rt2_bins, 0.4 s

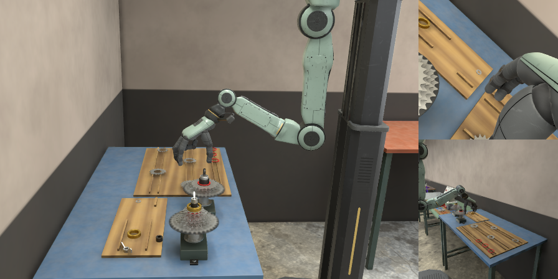R 484 52 153, 0 2 -100, 94 34 1, 93, tips 20 1 149, 30 113 150, 8 112 150, -13 48 80. Base. Camera 298 1452 678, 9 -95 -30, -99 -10 2

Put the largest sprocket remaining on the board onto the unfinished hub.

0 144 84 73 129 127 109 54 128 128 128 128 126 128 128 128 128 128 128 128 128 128 128
